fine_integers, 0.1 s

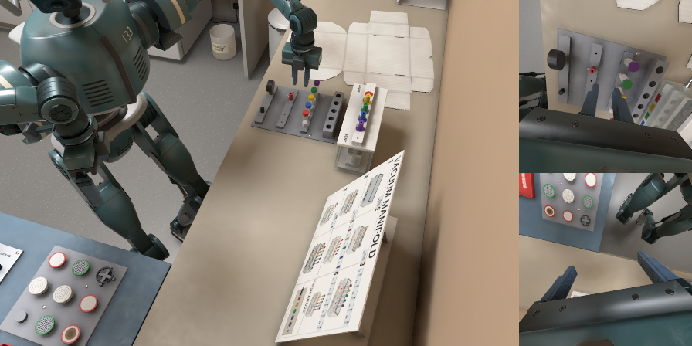R 300 -208 308, 0 -1 -100, -74 68 0, 110. L 332 470 111, 0 0 -100, 94 35 0, 25. Base. Camera 908 -399 992, -41 46 -79, 78 62 -4
30011,-20761,30789,12600,-28729,108,11000,33233,47037,11070,17911,25801,44,2458,0,0,0

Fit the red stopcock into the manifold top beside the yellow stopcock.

30031,-20757,30777,12604,-28731,118,11000,30374,46947,8370,17904,25791,-91,2458,0,2,-2
